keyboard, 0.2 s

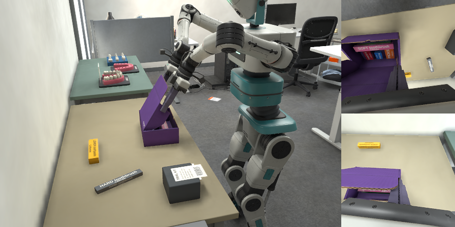R -85 503 1396, -53 84 -9, -9 5 99, 2. L -46 504 1175, -52 85 -9, 23 4 -97, 2. Base. Camera 1482, -1 41 91, 100 3 0

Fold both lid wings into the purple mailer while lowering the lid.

R> d12 f15 w2 k1 j8 x2 L> d13 f14 w2 k1 j8 x2
